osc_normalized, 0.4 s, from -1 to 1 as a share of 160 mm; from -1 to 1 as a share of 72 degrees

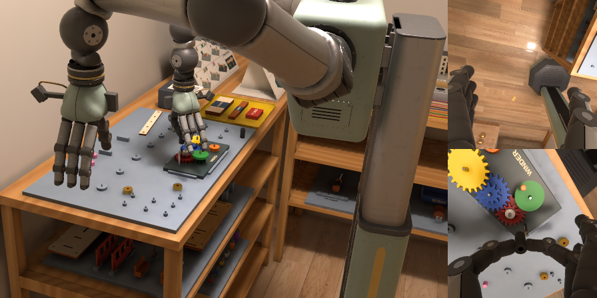R 438 -207 109, -2 2 -100, -73 69 3, 10, tips 0 -17 128, 23 79 144, 0 11 130, -23 84 143. L 447 393 326, 0 0 -100, 0 -100 0, 126, tips 0 76 145, 23 -74 147, 0 -74 147, -23 -74 147. Base. Camera 48 1259 806, 16 -89 -43, -98 -21 6

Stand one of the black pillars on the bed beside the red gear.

[0.012, 0.094, -0.054, 0.000, -0.002, -0.033, 1.00, 0.000, 0.000, 0.000, 0.000, 0.000, 0.000, 0.000, 0.000, 0.000, 0.000, 0.000, 0.000, 0.000, 0.000, 0.000, 0.000, 0.000, 0.000, -1.00, 0.000, 0.000, 0.000, 0.000, 0.000, 0.000, 0.000, 0.000, 0.000, 0.000, 0.000, 0.000, 0.000, 0.000, 0.000]
